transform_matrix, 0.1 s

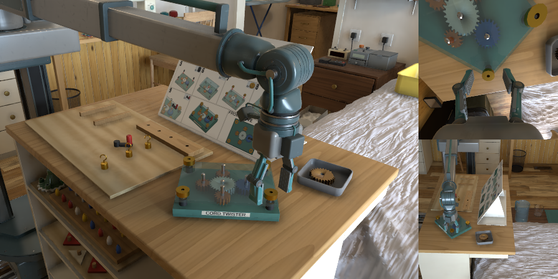R 1060 85 60, 0 0 -100, 23 97 0, 60. Base. Camera 1342 -390 430, -61 66 -44, 73 69 2
matrix: -0.973 0.229 0.002 1.060 0.229 0.973 0.002 0.085 -0.002 0.002 -1.000 0.060; gripper: 0.060
base: 0.000 0.000 0.000

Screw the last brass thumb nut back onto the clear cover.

matrix: -0.919 -0.395 0.001 1.061 -0.395 0.919 0.003 0.086 -0.002 0.002 -1.000 0.060
